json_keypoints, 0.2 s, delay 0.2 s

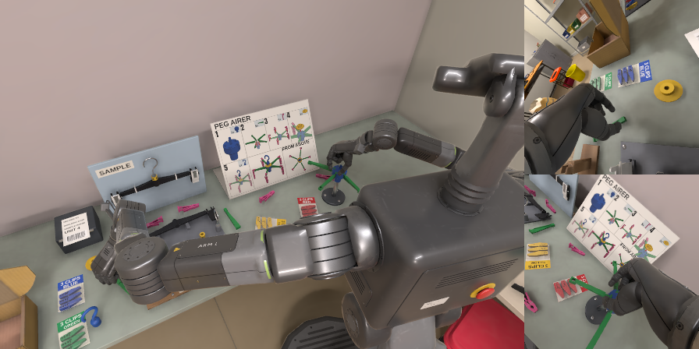R 462 -51 972, -4 13 -99, 86 50 3, 12, tips 15 28 124, 15 66 126, 7 44 74, -10 40 66, -21 39 60. L 299 705 849, 0 0 -100, 62 -78 0, 12, tips 15 -27 125, 15 -65 126, 6 -43 74, -10 -40 66, -22 -39 60. Base. Camera -267 409 1709, 71 -19 -68, -24 -97 1
{"right": {"points": [467.0, -67.4, 1090.6, 448.2, -59.4, 971.3, 476.0, -43.2, 972.4], "thumb": [14.9, 27.6, 124.2], "index": [15.3, 66.1, 125.5], "middle": [6.6, 43.6, 74.3], "ring": [-9.8, 40.3, 66.0], "little": [-20.9, 39.4, 59.9]}, "left": {"points": [299.5, 704.3, 969.1, 309.4, 692.1, 849.1, 289.4, 717.2, 849.2], "thumb": [15.2, -27.2, 124.7], "index": [15.3, -65.3, 125.8], "middle": [6.5, -43.3, 74.3], "ring": [-10.0, -40.5, 66.3], "little": [-21.7, -39.4, 59.8]}, "base": [0.0, 0.0, 0.000]}

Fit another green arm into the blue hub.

{"right": {"points": [467.0, -67.4, 1090.7, 448.2, -59.2, 971.3, 475.8, -43.1, 972.4], "thumb": [14.8, 27.6, 124.2], "index": [15.2, 65.8, 125.5], "middle": [6.5, 43.7, 74.3], "ring": [-9.8, 40.4, 65.3], "little": [-21.4, 39.6, 59.3]}, "left": {"points": [299.4, 703.9, 948.9, 309.0, 691.3, 828.9, 289.1, 716.9, 829.0], "thumb": [15.2, -27.0, 124.7], "index": [15.1, -65.6, 125.8], "middle": [6.4, -43.2, 74.3], "ring": [-10.0, -40.6, 66.2], "little": [-21.5, -39.5, 59.8]}, "base": [0.1, 0.0, 0.000]}
